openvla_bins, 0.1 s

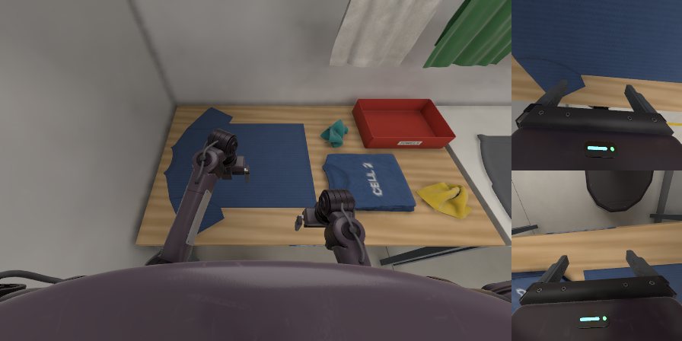R 199 190 677, 0 53 85, -100 0 0, 110. L -92 34 740, 0 53 85, 100 0 0, 110. Base. Head 0 58. Camera 821, 0 -53 -85

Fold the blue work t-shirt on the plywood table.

128 130 131 128 128 128 255 128 130 131 128 128 128 255 128 128 128 128 128
